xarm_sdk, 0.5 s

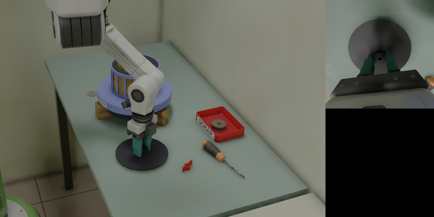R 422 238 24, 0 0 -100, 42 91 0, 33. Base. Camera 760 -981 998, -18 82 -54, 97 24 3
arm.set_servo_cartesian([422.0, 238.0, 24.4, -179.9, -0.2, 155.0])
arm.set_gripper_position(301)
base.move(0.0, 0.0, 0.0)

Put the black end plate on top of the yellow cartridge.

arm.set_servo_cartesian([415.7, 255.6, 129.1, -179.8, 0.3, 155.1])
arm.set_gripper_position(211)
base.move(0.3, 0.0, 0.0)
